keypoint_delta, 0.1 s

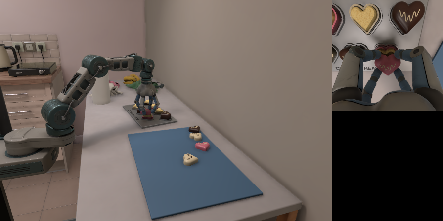R -106 449 1191, 0 100 0, -33 0 -94, 51, tips 0 -34 157, 35 0 157, 0 36 157, -35 0 158. Base. Camera 517, 0 35 94, 100 -1 0

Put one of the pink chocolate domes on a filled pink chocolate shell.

R508506508495500486504500514t500504499i495501499m501493498r506501498 B500500500
